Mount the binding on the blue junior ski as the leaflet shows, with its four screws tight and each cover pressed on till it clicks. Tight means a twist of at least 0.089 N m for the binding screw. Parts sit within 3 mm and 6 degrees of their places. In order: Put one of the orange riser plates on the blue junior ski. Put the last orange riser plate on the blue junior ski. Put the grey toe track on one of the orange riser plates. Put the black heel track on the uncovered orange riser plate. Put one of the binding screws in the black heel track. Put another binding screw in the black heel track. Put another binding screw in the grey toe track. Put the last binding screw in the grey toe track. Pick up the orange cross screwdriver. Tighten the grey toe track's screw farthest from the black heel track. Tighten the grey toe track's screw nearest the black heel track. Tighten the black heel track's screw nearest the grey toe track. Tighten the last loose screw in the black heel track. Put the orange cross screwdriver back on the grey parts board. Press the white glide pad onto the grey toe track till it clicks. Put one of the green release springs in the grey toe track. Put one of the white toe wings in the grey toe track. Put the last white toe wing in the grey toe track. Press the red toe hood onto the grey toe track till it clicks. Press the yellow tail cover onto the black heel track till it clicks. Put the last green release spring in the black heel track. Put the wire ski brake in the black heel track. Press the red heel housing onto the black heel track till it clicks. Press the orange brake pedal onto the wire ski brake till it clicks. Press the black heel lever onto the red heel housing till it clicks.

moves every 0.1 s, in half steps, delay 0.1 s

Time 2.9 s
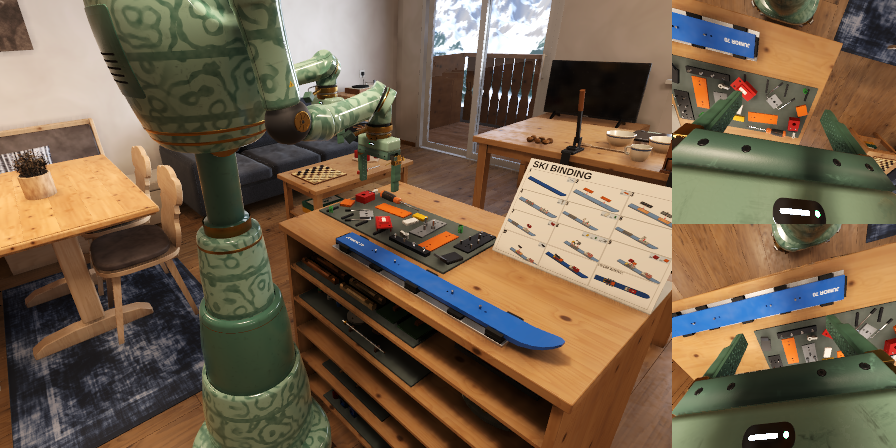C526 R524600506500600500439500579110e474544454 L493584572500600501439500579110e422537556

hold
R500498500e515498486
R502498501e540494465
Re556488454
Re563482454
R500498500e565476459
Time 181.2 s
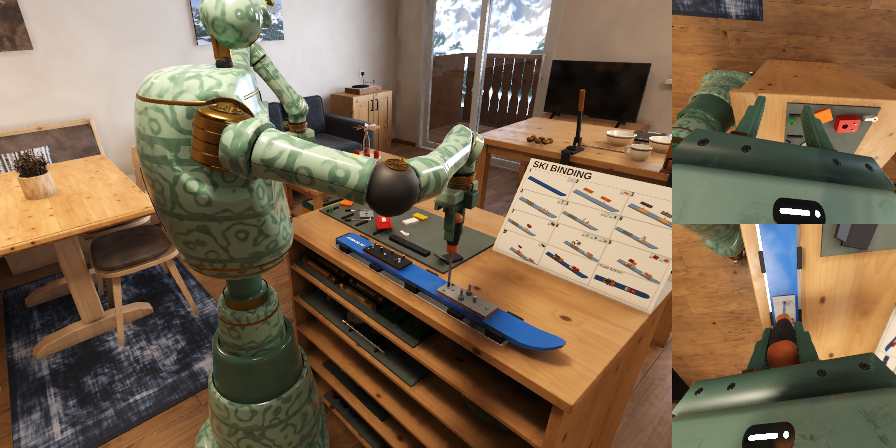C526 R564619462499600499573501568029e520563406 L464622625501600500589500546050e420509619

R500490500501438498500
R498494499501404498500
R499498497500390500500
R501498498499388502500
R498500499498388499500e495524506
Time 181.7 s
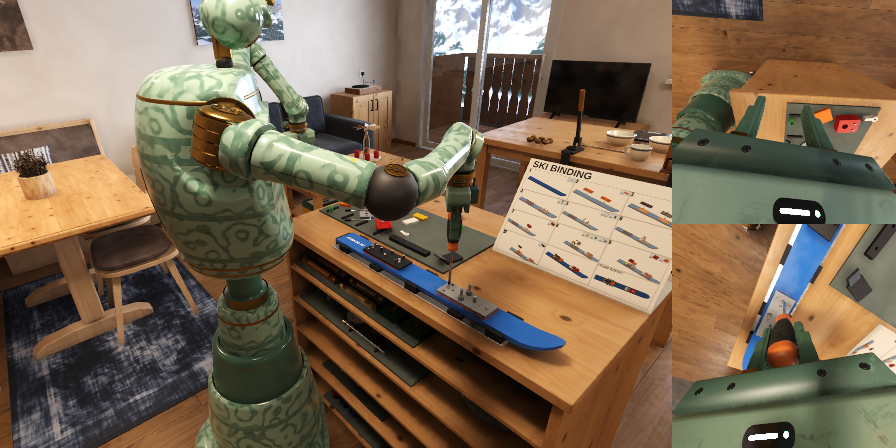C526 R564618462500600500509500600029e519565405 L464622625501600500589500546050e420509619

R498500499498388499500
R498500499498386499500
R501500498498386499500
R503500499500388500500
R500500500500388500500
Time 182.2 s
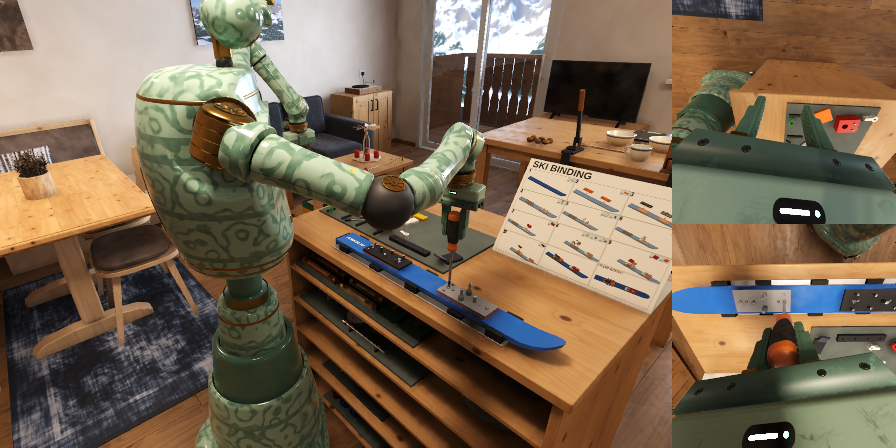C526 R564618462500600500417500556029e518570407 L464622625501600500589500546050e420509619

R500498500498386499500e496522509
R500498500498386499500
R500500500498388499500
R500500500498388499500
R500500500500388500500
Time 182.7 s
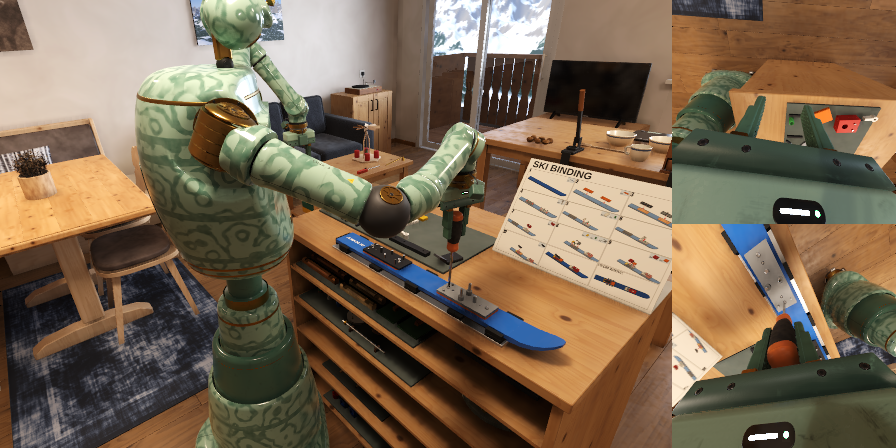C526 R565618462500600499411500454029e517575409 L464622625500600500589500546050e420509619

R500500500500388500500e492522512
R500500500501386498500
R498500499499386497500
R497498501498388499500
R497498501498388499500e494520517
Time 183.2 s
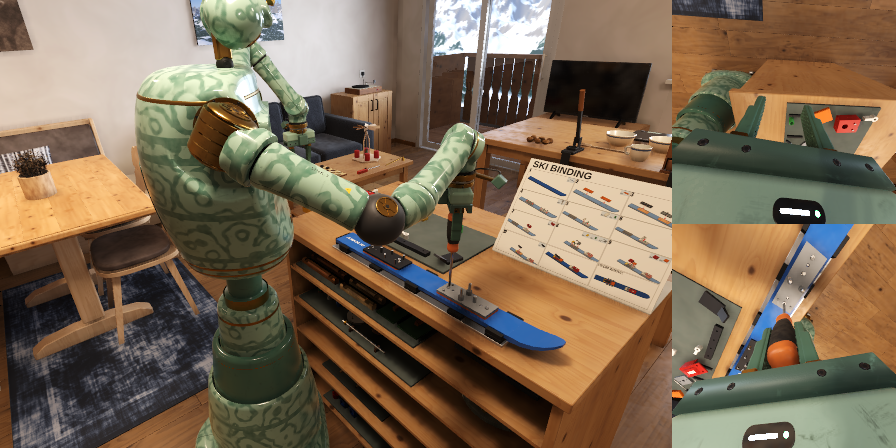C526 R565618462501600500498500400029e515580412 L464622625501600500589500546050e420509619

R500498500500386500500e495512511
R500500500500394500500
R500500500500436500500
R498502499500478500500
R498508499
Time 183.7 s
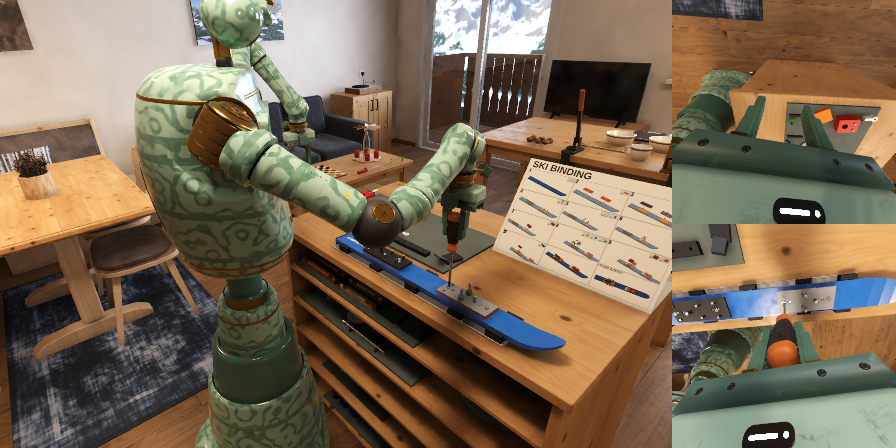C526 R565618462500600500572500430029e514583414 L464622625501600500589500546050e420509619

R498512499
hold
R500506500
hold
hold
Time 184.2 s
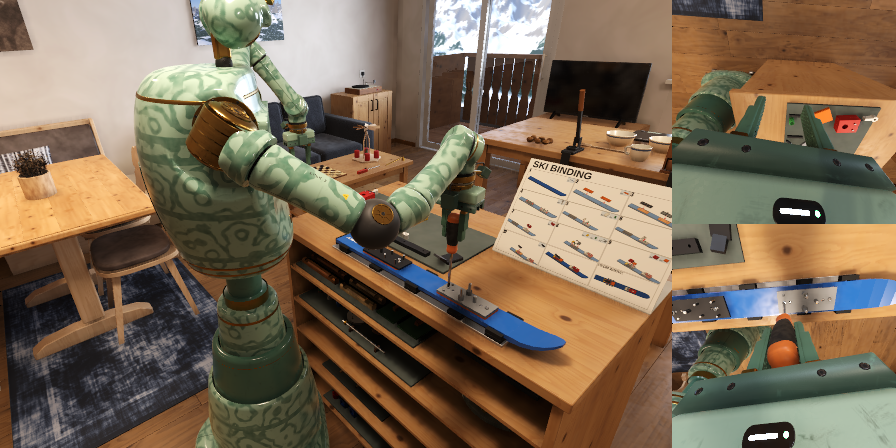C526 R564619462500600500572500431029e514583415 L464622625501600500589500546050e420509619

R501506498500540500500
R501506498500580500500
R501506498500596500500
R500506500500596500500
R500506500500596500500
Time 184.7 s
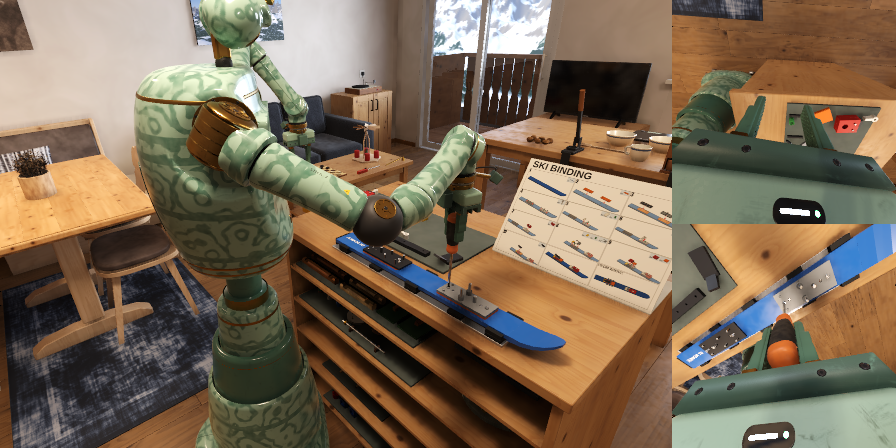C526 R565619462500600500524500403029e515581413 L464622625501600500589500546050e420509619

R501506498500598500500
R501506498501598498500e501494489
R498506499501598498500
R500506500500598500500
R501506498500594500500
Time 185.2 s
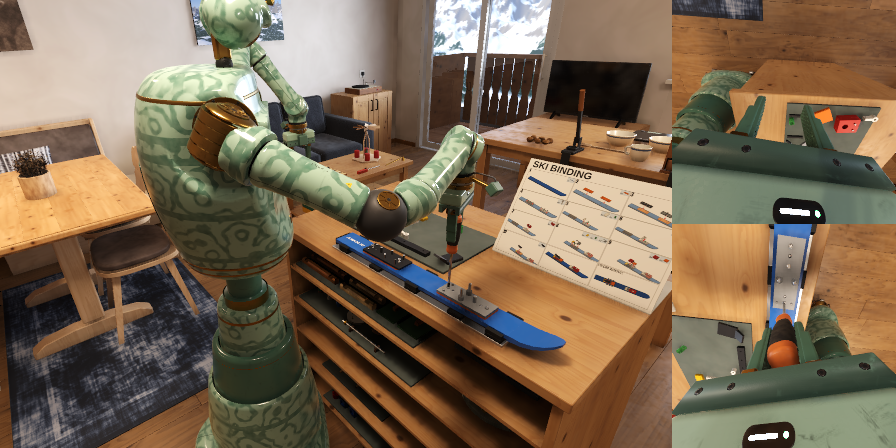C526 R564619462500600500438500421029e516577410 L464622625501600500589500546050e420509619

R500506500500580500500
R500506500501568498500
R500506500501560498500e498502495
R501506498503558499500
R501506498503560499500
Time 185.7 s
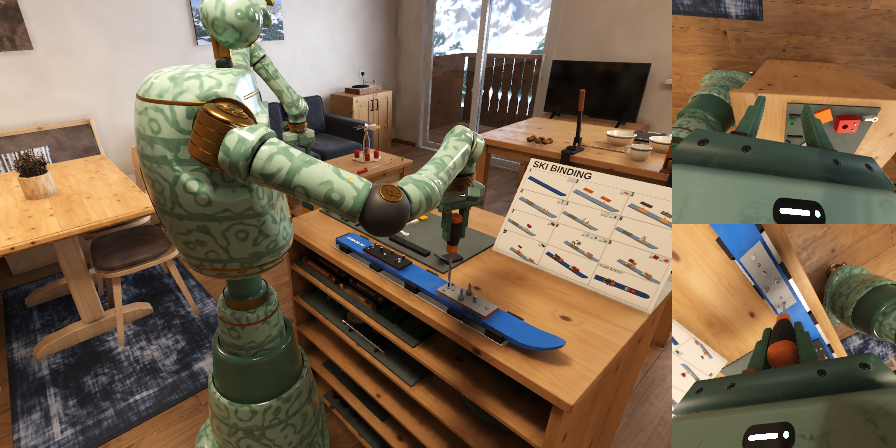C526 R564619462500600499403500477029e517574409 L464622625501600500589500546050e420509619

R500506500501560498500
R500506500501558498500
R500504500500558500500
R500504500500558500500
R500504500501558498500
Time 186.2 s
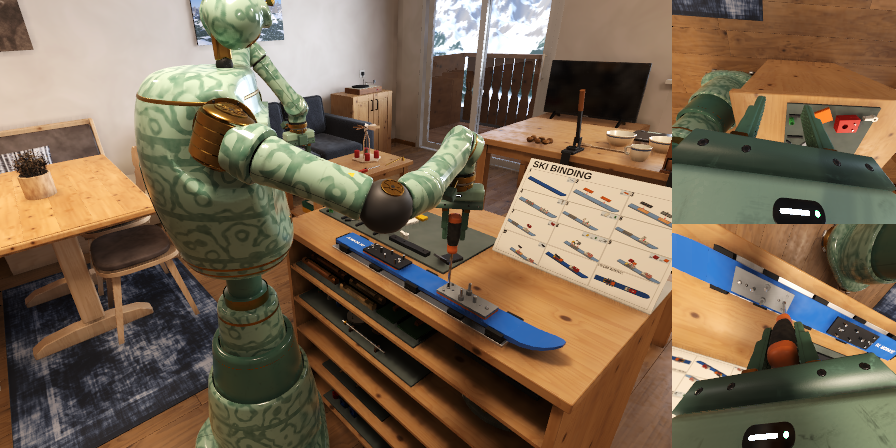C526 R564619462500600499405500531029e518572407 L464622625501600500589500546050e420509619

R500504500501560498500
R500504500503560499500
R500504500503558499500e498502499
R500504500501558498500
R500504500501558498500
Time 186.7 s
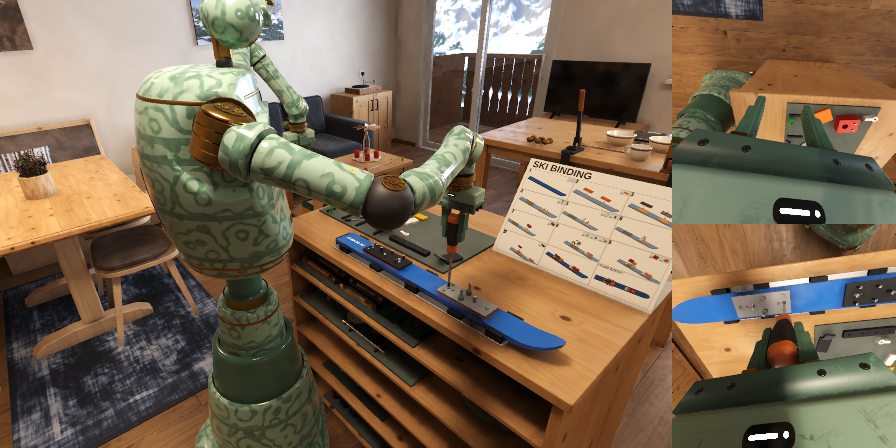C526 R564619462500600500434500575029e518570407 L464622625501600500589500546050e420509619

R500504500501558498500
R502504501500560500500
R502504501502560501500
R500504500501558498500
R499504502501558498500
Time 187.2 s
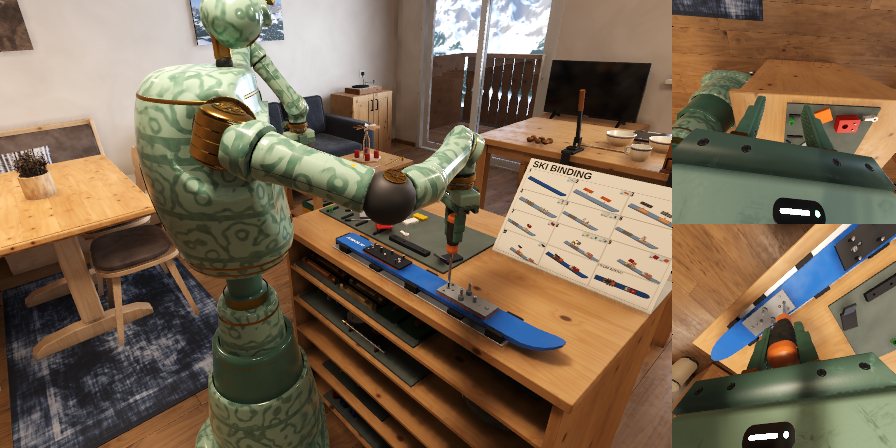C526 R564619462499600499483500599029e519567406 L464622625501600500589500546050e420509619

R500504500501558498500
R502504501503558499500
R502504501503558499500
R500504500501560498500
R500504500501560498500
